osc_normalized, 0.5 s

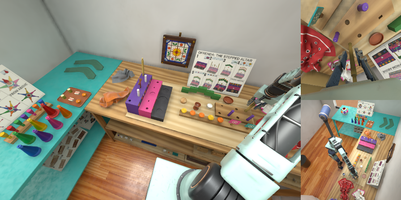R 625 -358 122, 28 -17 -94, 50 87 0, 32. Base. Camera -8 158 751, 59 19 -79, 30 -95 0

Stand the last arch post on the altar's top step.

[0.052, -0.030, -0.047, 0.000, 0.000, 0.000, 0.54, 0.000, 0.000, 0.000]
